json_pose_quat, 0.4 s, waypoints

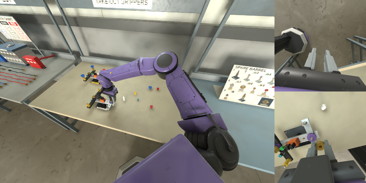R 559 -82 124, 0 0 -100, -78 -63 0, 25. L 351 429 221, 0 0 -100, 96 27 0, 26. Base. Head -30 48. Camera 118 -39 669, 58 -33 -75, -50 -87 0
{"right": {"position": [0.559, -0.082, 0.124], "rotation": [0.000, 0.902, -0.432, -0.001], "gripper": 0.025}, "left": {"position": [0.351, 0.429, 0.221], "rotation": [0.002, -0.603, -0.798, -0.001], "gripper": 0.026}, "base": [0.000, 0.000, 0.000], "head": [-0.522, 0.844]}

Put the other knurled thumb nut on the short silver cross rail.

{"right": {"position": [0.589, -0.070, 0.114], "rotation": [0.001, 0.925, -0.380, 0.003], "gripper": 0.000}, "left": {"position": [0.350, 0.429, 0.221]}}
